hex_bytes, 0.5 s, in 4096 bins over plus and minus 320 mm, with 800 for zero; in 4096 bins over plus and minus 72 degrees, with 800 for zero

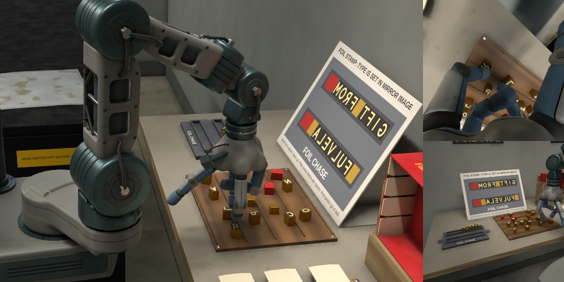R 80 705 1212, 0 100 1, -8 -1 100, 26, tips 0 -22 158, 125 0 137, 0 23 158, 24 0 98. Base. Camera 758, 2 42 91, 100 -5 0

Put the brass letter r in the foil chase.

80B78B8258087FB79ED6D800800800800800800800800800800800800800800800
